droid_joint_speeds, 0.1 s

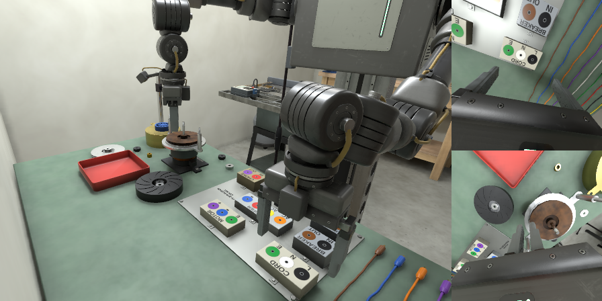R joints 99 41 -117 104 -68 1 14, 506 -312 1008, 1 0 -100, -67 -74 -1, 13. L joints 43 -9 0 66 -20 -110 24, 640 153 959, 0 0 -100, 0 100 0, 110. Torso joints 863. Base. Camera 956 278 1253, -69 -60 -40, -67 74 3

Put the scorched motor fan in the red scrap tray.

[0.21, 0.40, -0.06, 0.63, -0.10, -0.08, 0.19, 0.88, 0.01, 0.00, 0.00, -0.03, 0.00, 0.01, 0.00, 0.00, -0.001, 0.000, 0.000, 0.00]
